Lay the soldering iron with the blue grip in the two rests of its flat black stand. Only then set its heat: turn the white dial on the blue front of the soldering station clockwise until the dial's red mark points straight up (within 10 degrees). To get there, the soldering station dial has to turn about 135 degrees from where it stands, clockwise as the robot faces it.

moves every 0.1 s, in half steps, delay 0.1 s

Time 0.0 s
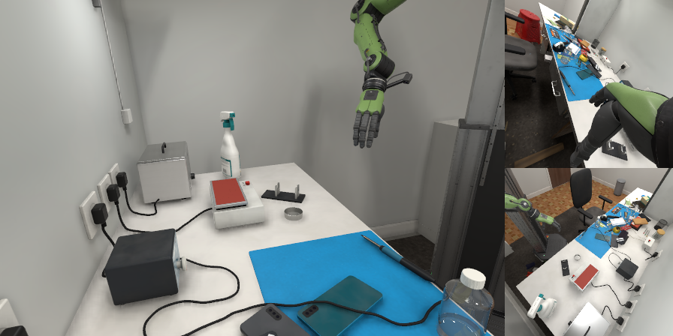C520 R583551447500600500445500416096t515488623i521606624m504606625r487607622e603458526

hold
Rm500498500
Ri498500500m500481499r500489501
Ri496500500m500456485r500458494
Ri495500500m502445462r502437467
Rm502459456r503449447
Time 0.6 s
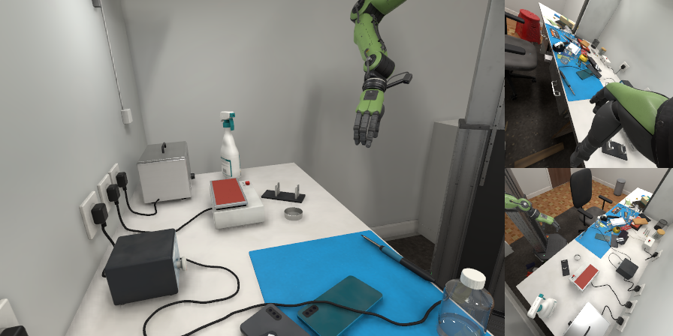C520 R583551447500600500445500416086t515488623i518605624m504572617r487577620e603458526

Ri498500500m502482469r502478457
Rr501496479
Rm500499494r500499493
Rt500501500i500499500m500500495r500500495
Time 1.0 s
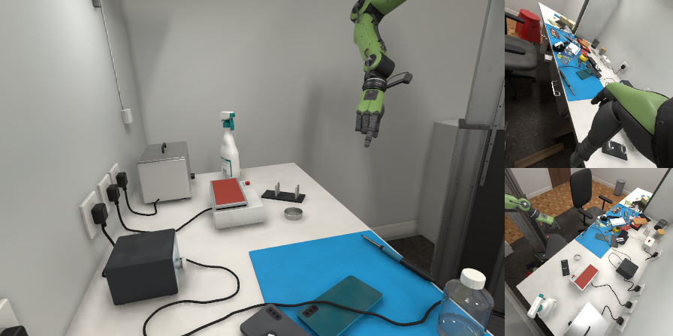C520 R583551447500600500445500416071t515488623i516605624m506543579r490540571e603458526

R499494486498504500500t500509501i500491501
R499486464493512503500t500513501i500489501
R497476442489518504500t500515501i500485501
R496470423485524505500t500513500i500486500
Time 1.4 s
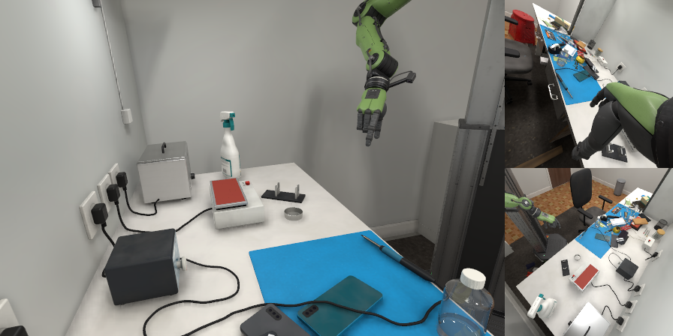C520 R583549442499600497441497419056t515498624i516595625m506544574r490540566e605461526

R493464412482528503500t500513500i500487500
R492460404482528503500t500514500i500488500
R490458402482528501500t500513500i500488500
R489458400483528497500t500510500i500489500
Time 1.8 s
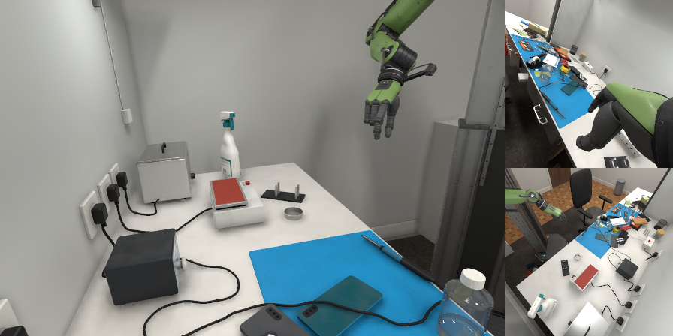C520 R581542424495599485427486433031t515515624i516578625m506544574r490540566e616478520

R487456401485526495500t500508500i500495500
R485454401486524492500t500502500i500497500
R483454401486520490500t500502500i499498500
R482454404488518488500t500503499i500495499r500500499
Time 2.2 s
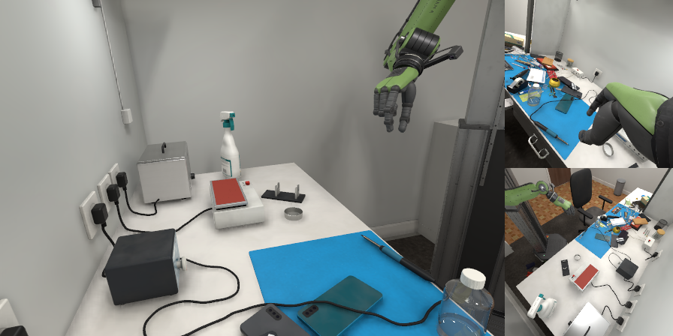C520 R579532403495597476415483450019t515523624i516571625m506543574r490540566e625497500

R482454406489518486500t501513497i501486497m500500497r500500497
R483454410489516486500t500504499i500496499m501500500r500500499
R485458419491512485500t500497501i499504501m500500501r500500501
R487464433492510487500
